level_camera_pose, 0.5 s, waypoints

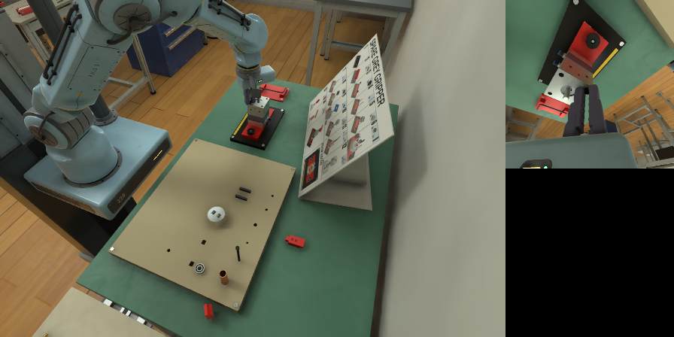R -20 508 692, -1 100 0, -90 -1 -44, 7. Base. Camera 602, -1 77 64, 100 2 0
R495627423499600500410499456007 B500500500

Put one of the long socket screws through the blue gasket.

R495627424499600500416499555000
